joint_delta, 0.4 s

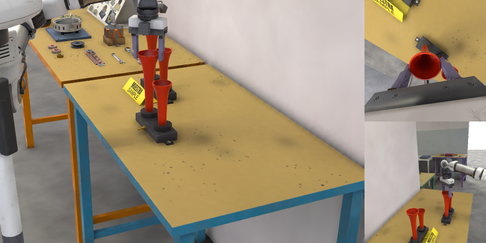R joints -41 107 81 86 73 100 -68, 782 -45 234, -1 -1 -100, 33 -94 0, 71. Torso joints 641. Base. Camera -636 -1184 826, 74 53 -41, 58 -81 1

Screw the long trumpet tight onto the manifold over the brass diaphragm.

R506470469500532527964495 B500500500
